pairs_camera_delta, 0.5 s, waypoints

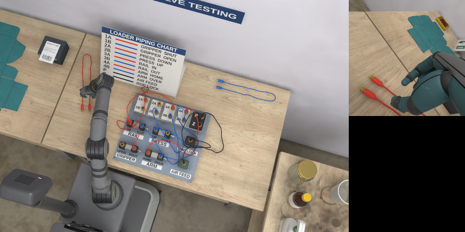R -413 -92 1929, -1 30 95, -100 -7 1, 12, tips 13 22 104, 13 57 106, 5 37 62. Base. Camera 1957, 2 -29 -96

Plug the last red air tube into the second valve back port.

position x=-26 y=+25 z=+90 rotation rx=-0.7 ry=-2.5 rz=-7.1 grip=-1 thumb thumb_x=+0 thumb_y=+0 thumb_z=+0 index index_x=+0 index_y=+0 index_z=+0 middle middle_x=+0 middle_y=+0 middle_z=+1 | base forward=+0 left=+0 turn_left=+0.0
